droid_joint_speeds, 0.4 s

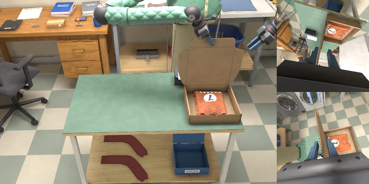R joints 82 45 -81 123 -85 62 -13, 627 4 365, 0 58 -82, 100 0 0, 30. L joints 72 70 -76 123 -69 58 -45, 627 225 326, 0 -67 -74, 100 0 0, 30. Torso joints 791. Base. Camera 2058 -354 1165, -78 -3 -62, -1 100 -4

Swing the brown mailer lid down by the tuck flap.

[0.01, -0.01, -0.01, 0.00, -0.01, 0.01, 0.01, 1.00, 0.00, 0.00, 0.00, 0.00, 0.00, 0.00, 0.00, 0.73, 0.000, 0.000, 0.000, 0.000]
